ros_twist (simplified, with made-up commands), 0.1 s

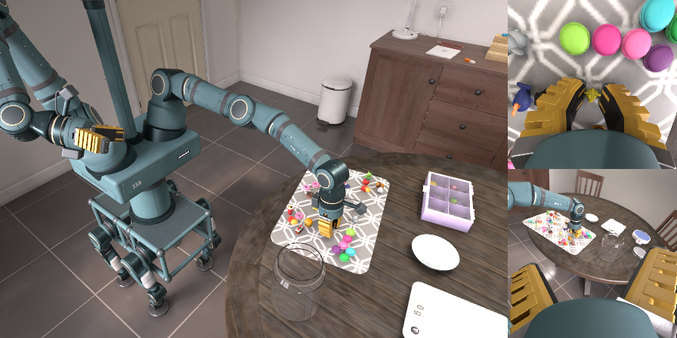R 400 -250 375, 77 59 -24, 64 -66 40, 87. L 780 123 15, 12 -1 -99, 0 -100 1, 19. Camera 1011 -556 784, -48 62 -62, 79 61 0

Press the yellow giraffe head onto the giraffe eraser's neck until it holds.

right_twist: {linear: {x: 0.000, y: 0.000, z: 0.000}, angular: {x: 0.00, y: 0.00, z: 0.00}}
right_gripper: {position: 0.087}
left_twist: {linear: {x: 0.001, y: 0.002, z: -0.006}, angular: {x: 0.00, y: 0.00, z: 0.00}}
left_gripper: {position: 0.009}
